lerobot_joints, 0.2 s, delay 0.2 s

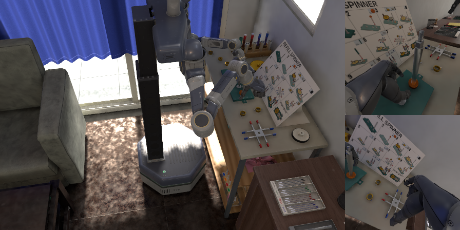R joints 88 75 -77 132 63 -81 40, 382 -281 1021, 0 0 -100, 100 0 0, 72, tips 15 -12 123, 15 105 124, 6 44 74, -10 40 66, -22 39 59. L joints 39 31 -73 94 53 -60 16, 447 -30 866, -26 -47 -84, -87 49 0, 27, tips 15 -18 124, 15 -75 125, 6 -44 66, -10 -42 57, -22 -41 51. Torso joints 590. Base. Camera -153 -1248 2069, 9 65 -75, 99 -15 -2
{"right_j1.pos": 87.8, "right_j2.pos": 74.7, "right_j3.pos": -76.9, "right_j4.pos": 132.2, "right_j5.pos": 62.9, "right_j6.pos": -81.5, "right_j7.pos": 39.7, "right_grip.pos": 75, "right_thumb_x.pos": 15.1, "right_thumb_y.pos": -12.3, "right_thumb_z.pos": 123.0, "right_index_x.pos": 15.0, "right_index_y.pos": 105.4, "right_index_z.pos": 123.7, "right_middle_x.pos": 6.2, "right_middle_y.pos": 43.6, "right_middle_z.pos": 74.4, "right_ring_x.pos": -9.8, "right_ring_y.pos": 39.7, "right_ring_z.pos": 66.3, "right_little_x.pos": -21.5, "right_little_y.pos": 38.6, "right_little_z.pos": 59.3, "left_j1.pos": 39.2, "left_j2.pos": 31.5, "left_j3.pos": -72.6, "left_j4.pos": 94.2, "left_j5.pos": 53.4, "left_j6.pos": -60.2, "left_j7.pos": 15.7, "left_grip.pos": 28, "left_thumb_x.pos": 15.4, "left_thumb_y.pos": -17.6, "left_thumb_z.pos": 124.3, "left_index_x.pos": 14.9, "left_index_y.pos": -75.4, "left_index_z.pos": 125.4, "left_middle_x.pos": 6.4, "left_middle_y.pos": -44.0, "left_middle_z.pos": 65.7, "left_ring_x.pos": -10.0, "left_ring_y.pos": -42.5, "left_ring_z.pos": 56.9, "left_little_x.pos": -22.2, "left_little_y.pos": -41.4, "left_little_z.pos": 51.3, "t1.pos": 590.0, "forward.pos": 0.0, "left.pos": 0.0, "turn_left.pos": 0.0}

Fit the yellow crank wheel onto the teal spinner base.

{"right_j1.pos": 87.9, "right_j2.pos": 74.6, "right_j3.pos": -77.0, "right_j4.pos": 132.2, "right_j5.pos": 62.9, "right_j6.pos": -81.4, "right_j7.pos": 39.7, "right_grip.pos": 75, "right_thumb_x.pos": 14.9, "right_thumb_y.pos": -12.0, "right_thumb_z.pos": 123.1, "right_index_x.pos": 15.4, "right_index_y.pos": 105.7, "right_index_z.pos": 124.2, "right_middle_x.pos": 6.2, "right_middle_y.pos": 43.8, "right_middle_z.pos": 74.4, "right_ring_x.pos": -9.7, "right_ring_y.pos": 40.3, "right_ring_z.pos": 66.1, "right_little_x.pos": -21.4, "right_little_y.pos": 38.6, "right_little_z.pos": 59.2, "left_j1.pos": 46.3, "left_j2.pos": 38.9, "left_j3.pos": -71.2, "left_j4.pos": 94.9, "left_j5.pos": 55.6, "left_j6.pos": -66.7, "left_j7.pos": 8.7, "left_grip.pos": 31, "left_thumb_x.pos": 15.5, "left_thumb_y.pos": -16.0, "left_thumb_z.pos": 124.3, "left_index_x.pos": 14.9, "left_index_y.pos": -76.8, "left_index_z.pos": 125.3, "left_middle_x.pos": 6.4, "left_middle_y.pos": -43.7, "left_middle_z.pos": 73.3, "left_ring_x.pos": -10.0, "left_ring_y.pos": -39.2, "left_ring_z.pos": 64.4, "left_little_x.pos": -21.0, "left_little_y.pos": -38.9, "left_little_z.pos": 58.4, "t1.pos": 590.1, "forward.pos": 0.0, "left.pos": 0.0, "turn_left.pos": 0.0}
